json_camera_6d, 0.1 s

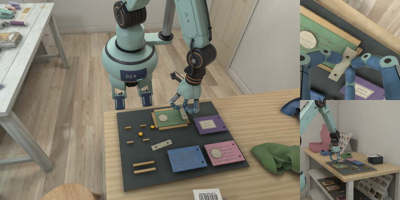R 139 35 764, -11 70 70, 97 -7 22, 16, tips 0 -23 133, 6 7 133, -13 8 131. Base. Camera 615, 4 -69 -72
{"arm": {"position": [0.139, 0.035, 0.764], "rotation": [-0.206, -0.707, 0.677, 0.972, -0.070, 0.223], "gripper": 0.016, "thumb": [0.000, -0.023, 0.133], "index": [0.006, 0.007, 0.133], "middle": [-0.013, 0.008, 0.131]}, "base": [0.000, 0.000, 0.000]}

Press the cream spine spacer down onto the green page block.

{"arm": {"position": [0.139, 0.039, 0.768], "rotation": [-0.206, -0.707, 0.677, 0.972, -0.070, 0.223], "gripper": 0.002, "thumb": [0.000, -0.019, 0.131], "index": [0.004, 0.002, 0.130], "middle": [-0.013, 0.008, 0.131]}, "base": [0.000, 0.000, 0.000]}
